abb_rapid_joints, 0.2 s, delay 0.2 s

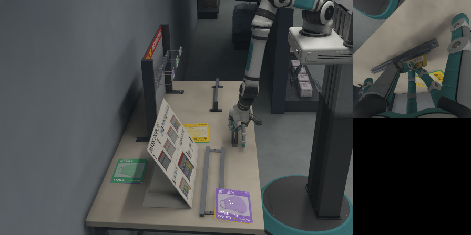R joints -42 62 106 -57 23 98, 447 239 58, 20 -26 -94, 98 0 21, 0, tips 0 -5 145, 106 -34 135, 6 8 147, -6 7 147, -107 -35 135. Torso joints 936. Base. Camera 588 1931 1057, 7 -87 -48, -100 -6 -5
MoveAbsJ [-42.0,62.0,106.3,-56.6,23.1,98.0], vmax, fine, tool0;
g_MoveTo 0.1;
Set_thumb [0.0,-5.1,145.0];
Set_index [106.3,-34.5,134.6];
Set_middle [6.0,7.5,147.0];
Set_ring [-6.2,7.1,147.2];
Set_little [-106.7,-34.6,134.6];
Set_torso [935.8];
Set_base [0.0,0.0,0.0];

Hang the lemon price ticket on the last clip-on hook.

MoveAbsJ [-39.3,49.5,114.0,-51.1,25.7,87.9], vmax, fine, tool0;
g_MoveTo 0.0;
Set_thumb [0.0,2.3,140.6];
Set_index [96.0,-31.3,141.6];
Set_middle [-1.5,-1.2,140.0];
Set_ring [1.3,-1.9,140.1];
Set_little [-99.0,-32.0,140.5];
Set_base [-0.1,0.0,0.0];
